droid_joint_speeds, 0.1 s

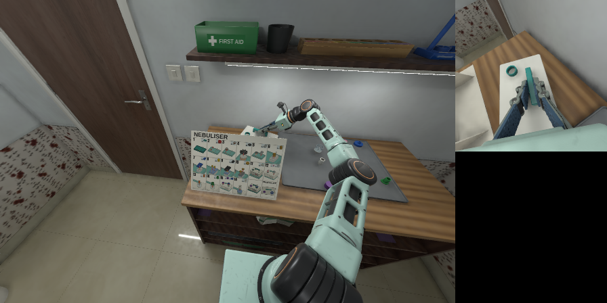R joints 40 97 104 57 -67 71 -57, 743 36 126, 26 65 -71, 93 -38 -1, 13. Torso joints 393. Base. Camera -1 146 691, 69 9 -72, 13 -99 0

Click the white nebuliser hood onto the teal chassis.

[0.02, -0.05, 0.01, 0.04, 0.03, 0.02, 0.04, 1.00, 0.000, 0.000, 0.000, 0.00]
